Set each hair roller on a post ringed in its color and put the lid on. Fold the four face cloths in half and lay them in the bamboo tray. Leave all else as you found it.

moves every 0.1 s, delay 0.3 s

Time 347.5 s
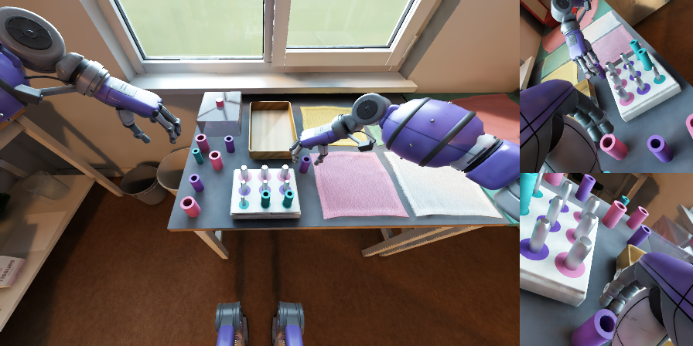C555 R538609340500600500403500526051t515514625i524580625m506580625r490540566e601550276 L437574331500600500400500491049t515485624i523421625m506421625r490460566e383530265 E500555

Rt500506500i500495500m500495500
hold
Rt500506500i500495500m500495500
Rt500505500i500495500m500495500
Rt500504500i500495500m500495500
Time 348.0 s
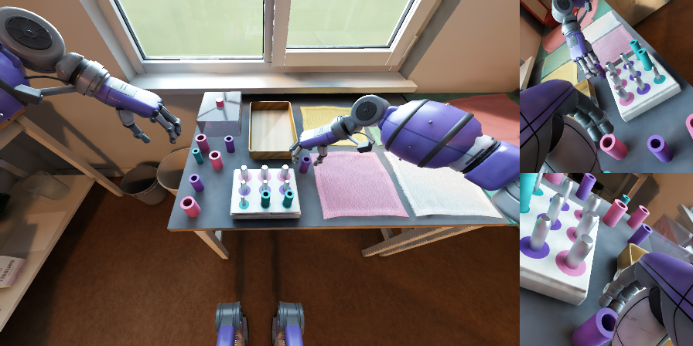C555 R538609340500600500403500526045t515517625i524577625m506577625r490540566e601551276 L437574331500600500400500491049t515485624i523421625m506421625r490460566e383530265 E500555

Rt500505500i500495500m500495500
Rt500505500i500495500m500495500
Rt500505500i500495500m500495500
Rt500506500i500495500m500495500
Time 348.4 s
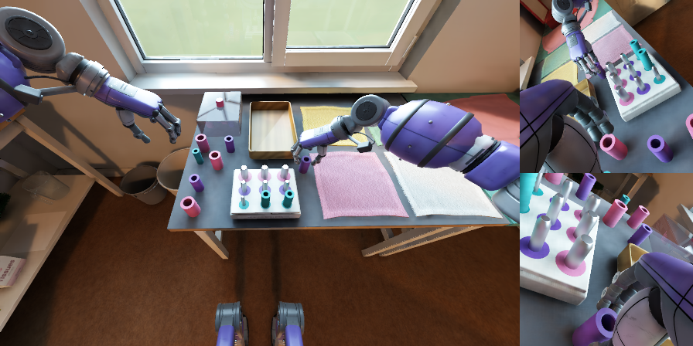C555 R538609340500600500403500526033t515523625i524571625m506571625r490540566e601550276 L437574331500600500400500491049t515485624i523421625m506421625r490460566e383530265 E500555

Rt500501500i500499500m500495500
Rt500505498i499497499m500499499
Rt500510497i499496498m500498498r500500498
Ri499496499r500500497
Rt501509498m500497499r500500497
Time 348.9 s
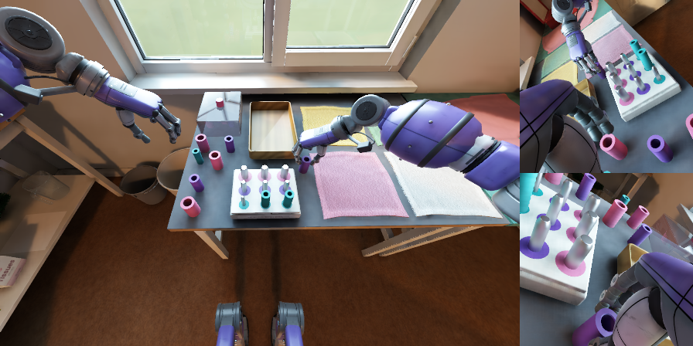C555 R538609340500600500403500526025t515526625i524567626m506565626r490540566e601550276 L437574331500600500400500491049t515485624i523421625m506421625r490460566e383530265 E500555

Ri499495499m500496499r500500497
Rr500500497
hold
Rt501509498r500501497
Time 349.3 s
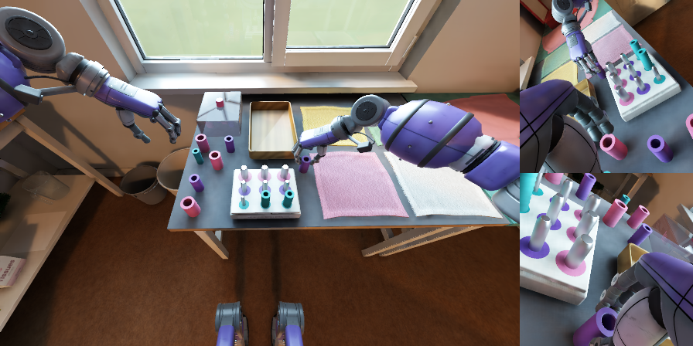C555 R538609340500600500403500526024t515527624i524567626m506566625r490540563e601550276 L437574331500600500400500491049t515485624i523421625m506421625r490460566e383530265 E500555

hold
R500497500t501510498r500501497
R500493500i499494499r500501498
R500485500m500496499
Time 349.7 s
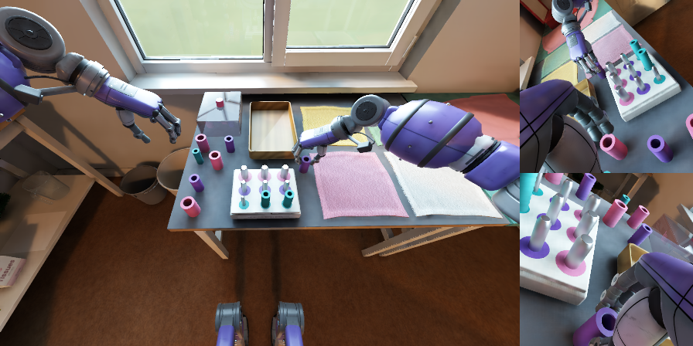C555 R538609340500600500403500526024t515527624i524567625m506566625r490540560e601550276 L437574331500600500400500491049t515485624i523421625m506421625r490460566e383530265 E500555

R500476500m500495498r500501499
R500467500t501511497
R500460500
R497456496499501500500e505480502
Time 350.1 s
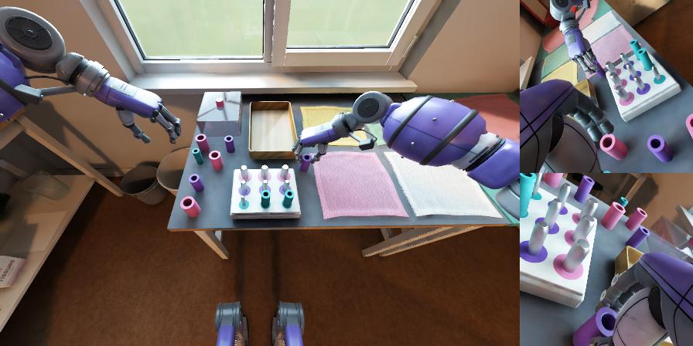C555 R538606340500600500403500526024t515527624i524567626m506566625r490542556e602549276 L437574331500600500400500491049t515485624i523421625m506421625r490460566e383530265 E500555

R491460488499503500500
R484470478500506500500
R476485468499509501500i499493498
R472495463499511501500
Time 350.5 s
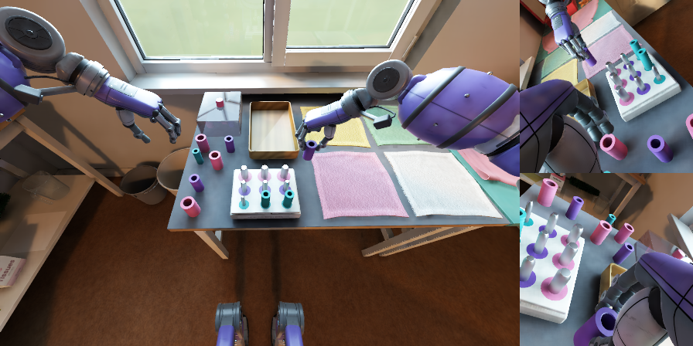C555 R537589340500600500404500526024t515528624i524567626m506566625r490543556e604543276 L437574331500600500400500491049t515485624i523421625m506421625r490460566e383530265 E500555

R473500463499511501500
R476503467499510502500
R481506475500507502500
R488509483500505501500
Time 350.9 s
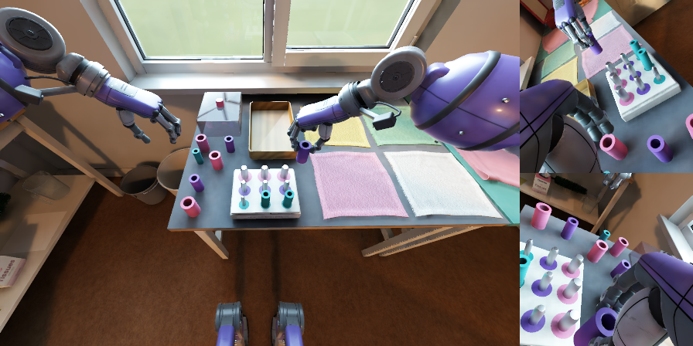C555 R528581327500600500408500538024t515527624i524566626m506566625r490543556e607539273 L437574331500600500400500491049t515485624i523421625m506421625r490460566e383531266 E500555

R495511493499502500500e500502500
R498509499
hold
R500501500
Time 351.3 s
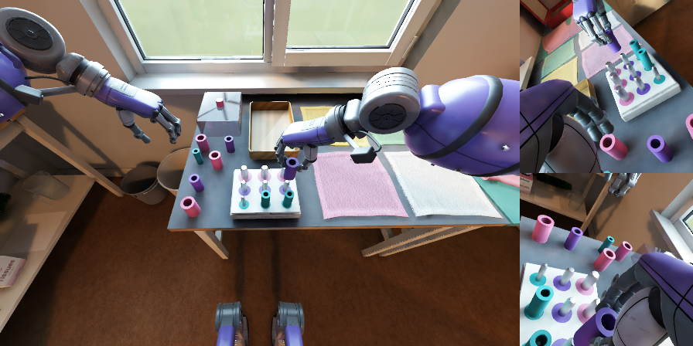C555 R519584316498600500413498549024t515527624i524566626m506565625r490543556e608541272 L437574331500600500400500491049t515485624i523421625m506421625r490460566e383531265 E500555

hold
hold
R501501500
R501503500499500501500
R501505500
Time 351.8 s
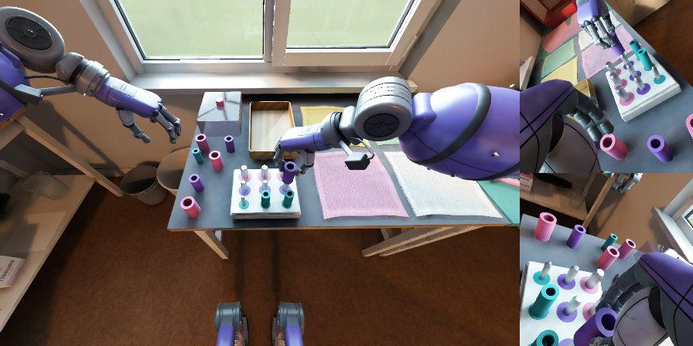C555 R519586315498600499413499549024t515527624i524566626m506565625r490543556e608541272 L437574331500600500400500491049t515485624i523421625m506421625r490460566e383530265 E500555

R500506501499500501500
R500507500
R500507500
R500507500
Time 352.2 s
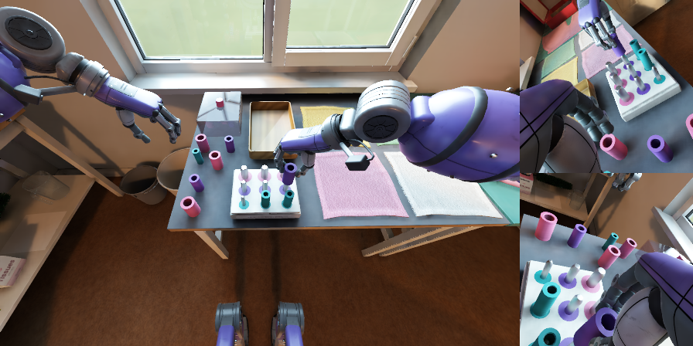C555 R519587315497600498413499549024t515527624i524566626m506565625r490543556e608542272 L437574331500600500400500491049t515485624i523421625m506421625r490460566e383530265 E500555

R500509500
R500511500
R500513500
R500514500
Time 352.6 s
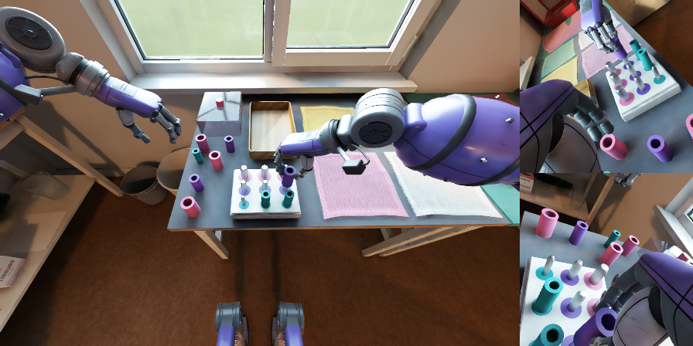C555 R519591315497600497413498549024t515527624i524566626m506565625r490543556e608543271 L437574331500600500400500491049t515485624i523421625m506421625r490460566e383530265 E500555

R500513500
R500511500
R500509500
hold
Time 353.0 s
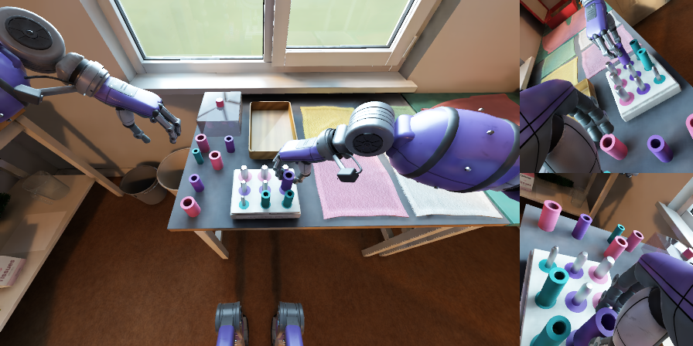C555 R519596315497600497413498549024t515527624i524566626m506565625r490543556e608546271 L437574331500600500400500491049t515485624i523421625m506421625r490460566e383530265 E500555

hold
R500500500
hold
Rt501509498i500495499m500497499
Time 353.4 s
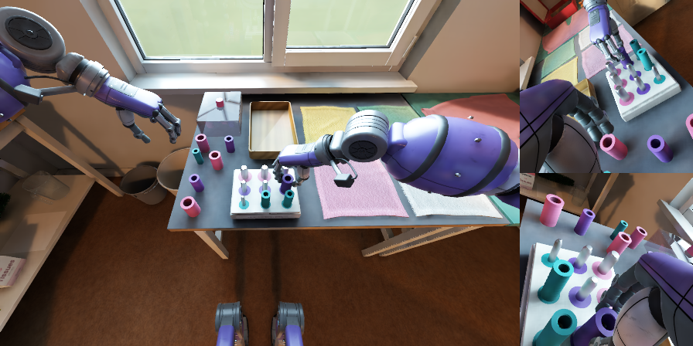C555 R519599315497600497413498549024t515527624i524566626m506565625r490543556e607547270 L437574331500600500400500491049t515485624i523421625m506421625r490460566e383530265 E500555

Rt500503500i500498500m500499500
Rt500499500i500501500m500501500
Rt500499500i499501500m500501500
Rt500498500i499502500m500502500
Rt500498500i500503500m500503500
Rt500495500i500506500m500506500r500499502
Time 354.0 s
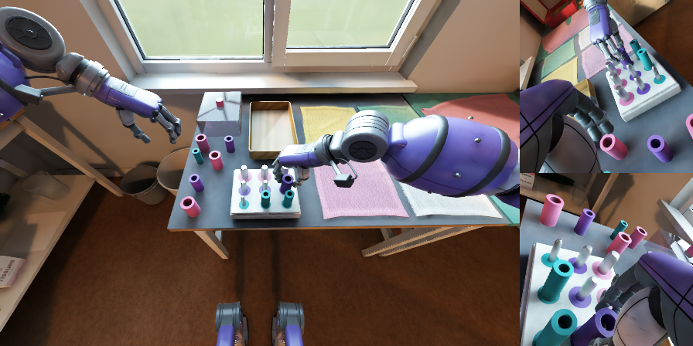C555 R519599315497600497413498549026t515526625i524567626m506567625r490543556e607547270 L437574331500600500400500491049t515485624i523421625m506421625r490460566e383530265 E500555

Rt500492500i500508500m500508500r500499505
Rr500499505
Rr500499506
Rr500499505
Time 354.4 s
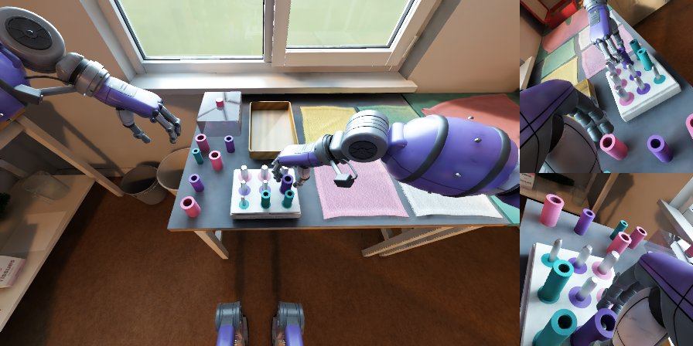C555 R519599315497600497413498549032t515523625i524571626m506570625r490542556e607547270 L437574331500600500400500491049t515485624i523421625m506421625r490460566e383530265 E500555

Rm500501500r500499504
hold
hold
R500496500 L501501502500499500500t500497500i500503500m500502500
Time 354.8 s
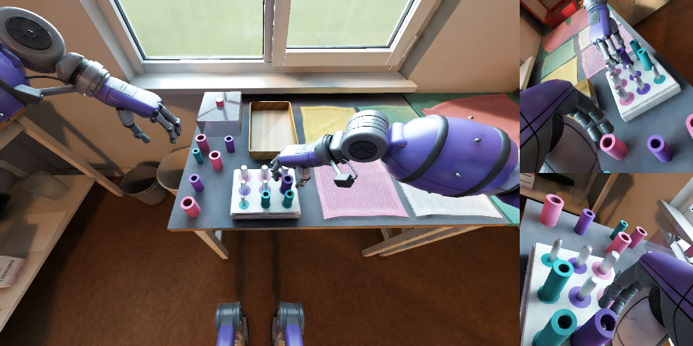C555 R519599315497600497413498549045t515517625i523577626m506576625r490541564e607547270 L437574331500600500400500491049t515485624i523421625m506421625r490460566e383530265 E500555

R500490500 L502503504500497500500t500496500i500502500m500501500r500500499
R500482500 L503506507500495500500t501486498i500507499m500506499r500500497
R501475500 L504509511500492500500t500499500i500501500m501500500r500500499
R506468501 L506512514500490501500m500501501r500500501
R513467502500498499500e508480497 L507513516500488501500t499506501m500499501
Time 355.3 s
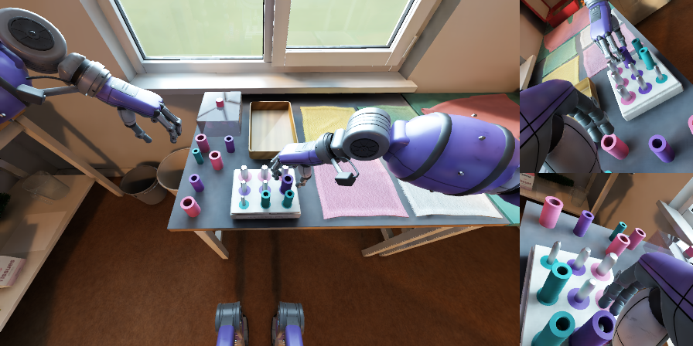C555 R519597315497600497413498549045t515517625i523577626m506577625r490540566e608547270 L438574332500600500401500489046t515483624i523423625m506422625r490460566e384531266 E500555

R525475505500496499500 L508514519500486500500
R536483508500494500500 L509516520501485500500
R542490509501493500500 L509517520501485500500
R544492509501493499500 L509519520501486500500
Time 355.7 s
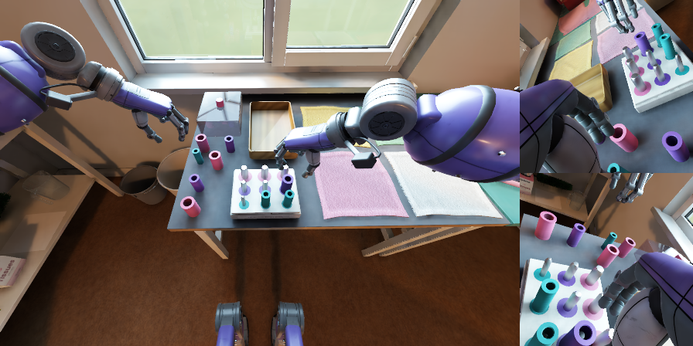C555 R522585316497600498412499548045t515517625i523577626m506577625r490540566e610540270 L440579338500600500403499474043t515481624i523424625m506423625r490460566e385532268 E500555

R544492509500494499500 L507523516500488500500e507505509
R544493509500494499500 L505527512500491500500e506507506
R544493509501493499500 L503526507501495500500e505507505
R543493509501493499500 L501523503501498500500e503508501
